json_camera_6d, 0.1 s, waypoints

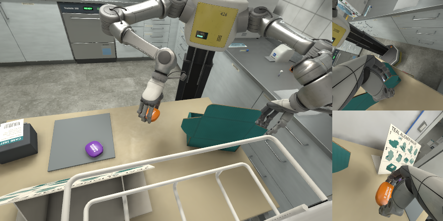R -58 13 739, -11 69 72, -46 60 -65, 68, tips 12 8 134, 25 92 135, 7 93 135, -12 87 132. L 389 72 666, -36 83 43, -6 44 -89, 34, tips 14 -26 134, 25 -75 136, 7 -76 135, -11 -77 131. Base. Camera 686, 12 -69 -72
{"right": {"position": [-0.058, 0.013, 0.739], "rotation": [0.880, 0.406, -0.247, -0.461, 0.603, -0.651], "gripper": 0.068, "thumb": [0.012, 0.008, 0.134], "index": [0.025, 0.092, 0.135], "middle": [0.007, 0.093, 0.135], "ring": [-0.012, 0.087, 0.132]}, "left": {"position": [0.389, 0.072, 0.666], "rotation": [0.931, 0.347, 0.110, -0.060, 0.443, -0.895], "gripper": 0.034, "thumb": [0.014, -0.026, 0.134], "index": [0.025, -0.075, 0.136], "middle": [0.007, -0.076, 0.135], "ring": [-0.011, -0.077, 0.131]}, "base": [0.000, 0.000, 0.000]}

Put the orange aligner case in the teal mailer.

{"right": {"position": [0.063, 0.020, 0.749], "rotation": [0.962, 0.258, -0.090, -0.246, 0.680, -0.690], "gripper": 0.053, "thumb": [0.011, 0.026, 0.133], "index": [0.024, 0.082, 0.135], "middle": [0.007, 0.086, 0.135], "ring": [-0.012, 0.085, 0.131]}, "left": {"position": [0.389, 0.071, 0.666], "rotation": [0.933, 0.341, 0.116, -0.052, 0.447, -0.893], "gripper": 0.034, "thumb": [0.014, -0.025, 0.134], "index": [0.025, -0.075, 0.136], "middle": [0.007, -0.075, 0.135], "ring": [-0.011, -0.077, 0.131]}, "base": [0.000, 0.000, 0.001]}
